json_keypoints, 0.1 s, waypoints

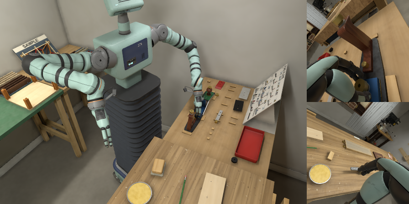R 398 -466 420, 0 1 -100, 87 -50 0, 81, tips 13 -10 103, 18 89 104, 3 90 105. L 356 231 40, -1 0 -100, -77 63 1, 31, tips 12 -17 104, 20 -61 105, 5 -61 106. Base. Camera 972 -768 1081, -55 54 -63, 72 69 -5
{"right": {"points": [397.3, -466.3, 539.8, 353.9, -440.7, 419.8, 441.2, -490.7, 419.8], "thumb": [12.6, -10.4, 103.3], "index": [17.8, 89.0, 104.3], "middle": [3.4, 89.6, 105.3]}, "left": {"points": [357.6, 231.5, 159.9, 336.1, 247.3, 40.2, 375.7, 214.9, 39.7], "thumb": [12.4, -17.3, 104.5], "index": [20.3, -61.0, 105.3], "middle": [5.5, -61.2, 105.7]}, "base": [0.0, 0.0, 0.000]}

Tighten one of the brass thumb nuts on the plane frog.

{"right": {"points": [396.2, -466.1, 540.2, 352.9, -440.6, 420.2, 440.2, -490.5, 420.2]}, "left": {"points": [356.1, 232.4, 160.0, 336.2, 237.6, 40.0, 376.7, 226.8, 40.1], "thumb": [12.5, -22.3, 104.5], "index": [20.3, -56.0, 105.3], "middle": [5.5, -55.3, 105.7]}, "base": [0.1, -0.5, 0.000]}
